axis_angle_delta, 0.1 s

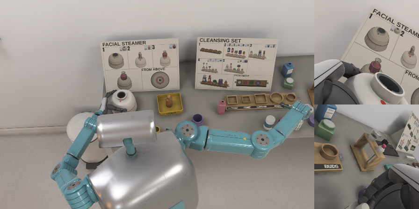R -38 -854 86, 0 0 -100, 9 -100 0, 10, tips 15 35 124, 21 59 125, 4 61 125. L 562 -147 81, -8 -94 -34, -100 9 0, 96, tips 16 19 119, 22 -114 119, 5 -116 121. Base. Camera -472 162 1604, 49 -25 -83, -52 -85 -5

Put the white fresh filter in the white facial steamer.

right position: 0.0 0.0 0.3; gripper: 0.0; thumb: 0.1 1.8 -0.6; index: -0.1 -1.2 -0.4; middle: 0.0 -0.6 -0.2
left position: 0.0 -0.1 -0.2; rotation: 0.59 0.78 -0.20 0.2; thumb: -0.2 -3.2 0.6; index: -0.1 1.6 0.5; middle: 0.0 1.9 0.3
base: 0.0 0.0 0.0
